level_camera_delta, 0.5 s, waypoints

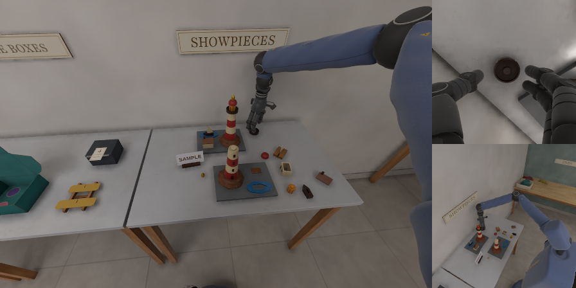R 231 594 781, 0 100 -1, -60 -1 -80, 72, tips 0 -48 177, 15 47 178, -15 46 178. Base. Camera 650, 0 69 72, 100 0 0

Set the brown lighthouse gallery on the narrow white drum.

R498505500501500500501t500500500i500500500m500500500 B500501500
